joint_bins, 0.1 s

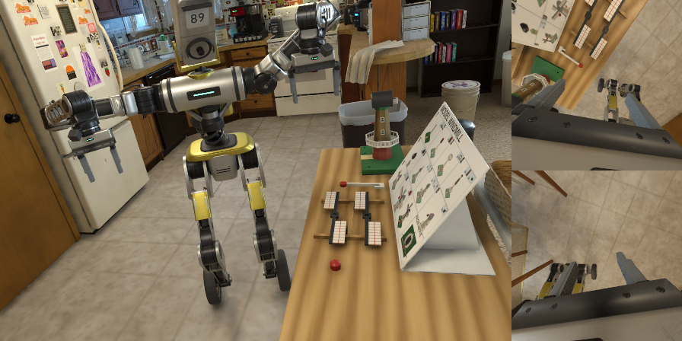R joints 99 69 -81 111 -83 95 30, 421 -300 232, 15 9 -98, 21 -98 -5, 70. L joints -16 129 30 99 128 -93 26, 385 338 339, 0 0 -100, 0 -100 0, 110. Torso joints 346. Base. Camera 1396 113 624, -90 1 -43, 9 98 -16

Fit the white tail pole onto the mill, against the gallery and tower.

128 128 128 128 128 128 128 163 128 128 128 128 128 128 128 255 128 114 128 123
